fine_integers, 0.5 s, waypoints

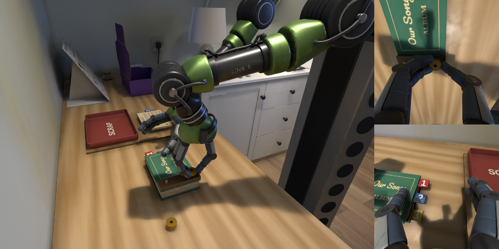R 545 40 52, 76 34 -56, 46 -88 9, 119, tips 0 -69 146, 12 68 147, -12 68 147. L 453 208 60, 8 2 -100, -99 -13 -8, 12, tips 0 15 144, 12 -14 146, -12 -14 146. Base. Camera 543 636 423, -15 -87 -47, -99 16 2
54482,3973,5241,-25587,-6918,-13947,11932,0,-6884,14591,1152,6758,14658,-1151,6758,14657,45277,20829,6027,-23155,20268,-720,1210,0,1514,14425,1151,-1411,14554,-1152,-1400,14569,0,0,0

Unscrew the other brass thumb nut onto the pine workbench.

54251,3751,4265,-25946,-7358,-14071,11650,0,-6622,14681,1151,6768,14649,-1152,6768,14649,45622,20596,6087,-30481,3359,-138,0,0,13,13831,1151,-230,14070,-1151,-390,14193,11,-5,-2
